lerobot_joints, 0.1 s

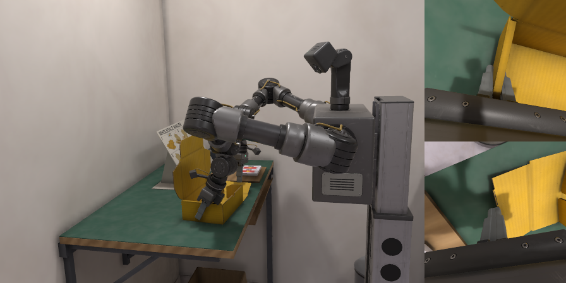R joints 116 40 -123 123 -58 8 -4, 451 -246 42, 2 15 -99, 10 98 15, 0. L joints 109 17 -120 124 -64 -25 9, 516 134 26, 47 -4 -88, -9 -100 0, 9. Torso joints 657. Base. Camera 97 1395 553, 27 -94 -20, -96 -27 -4
{"right_j1.pos": 115.6, "right_j2.pos": 40.4, "right_j3.pos": -122.7, "right_j4.pos": 123.0, "right_j5.pos": -58.2, "right_j6.pos": 8.5, "right_j7.pos": -4.1, "right_grip.pos": 0, "left_j1.pos": 109.1, "left_j2.pos": 16.6, "left_j3.pos": -119.7, "left_j4.pos": 123.6, "left_j5.pos": -64.4, "left_j6.pos": -25.1, "left_j7.pos": 8.6, "left_grip.pos": 8, "t1.pos": 657.2, "forward.pos": 0.0, "left.pos": 0.0, "turn_left.pos": 0.0}

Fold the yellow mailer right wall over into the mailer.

{"right_j1.pos": 116.1, "right_j2.pos": 45.4, "right_j3.pos": -122.0, "right_j4.pos": 122.8, "right_j5.pos": -52.2, "right_j6.pos": 11.0, "right_j7.pos": -7.2, "right_grip.pos": 0, "left_j1.pos": 107.9, "left_j2.pos": 15.9, "left_j3.pos": -120.6, "left_j4.pos": 122.9, "left_j5.pos": -64.4, "left_j6.pos": -27.8, "left_j7.pos": 9.4, "left_grip.pos": 4, "t1.pos": 654.8, "forward.pos": 0.0, "left.pos": 0.0, "turn_left.pos": 0.0}
